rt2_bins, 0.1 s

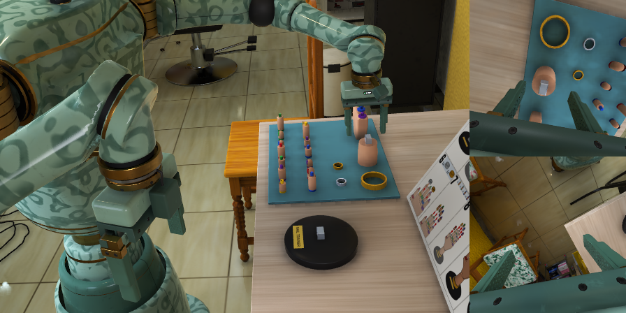R 440 -363 1045, 0 0 -100, 0 100 0, 110. L 598 338 856, 2 0 -100, -96 -29 -2, 68. Base. Camera 741 -744 1463, -36 77 -52, 93 36 -11

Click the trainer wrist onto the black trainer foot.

0 128 128 128 128 128 128 0 129 129 124 128 128 128 96 128 128 128
